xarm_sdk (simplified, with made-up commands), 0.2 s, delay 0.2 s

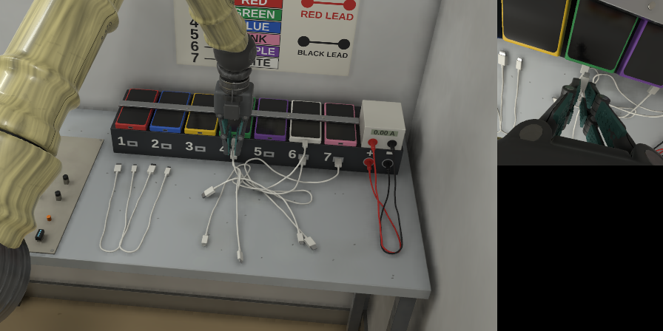R 810 -239 97, -5 -1 -100, 29 -96 0, 11. Base. Camera -232 -666 974, 72 27 -64, 37 -93 3
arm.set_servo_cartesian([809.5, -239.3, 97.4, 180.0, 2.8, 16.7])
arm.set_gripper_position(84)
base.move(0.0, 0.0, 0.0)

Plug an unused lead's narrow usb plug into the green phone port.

arm.set_servo_cartesian([811.8, -238.7, 96.0, 179.9, 2.6, 16.8])
arm.set_gripper_position(2)
